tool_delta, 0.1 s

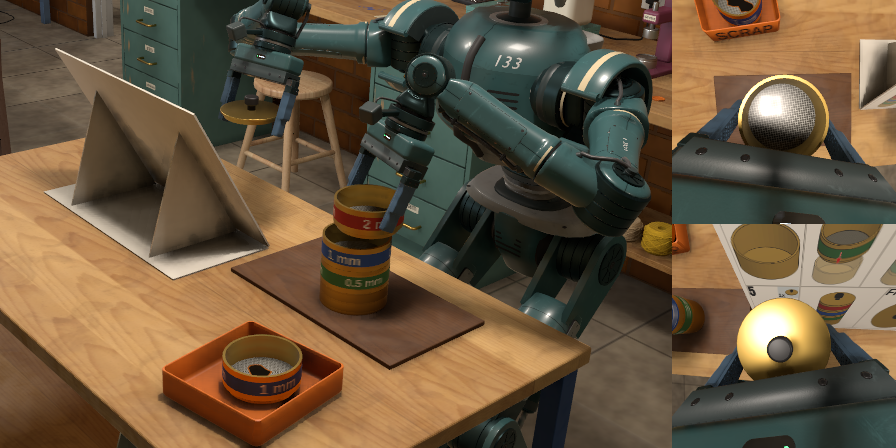R -112 569 1617, -23 91 -33, -83 -1 55, 102. L 80 600 1355, -36 91 -18, -46 0 89, 103. Base. Camera 762, 2 42 91, 100 -5 0

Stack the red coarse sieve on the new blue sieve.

R500500500500500500490 L505510508500501500490 B500500500
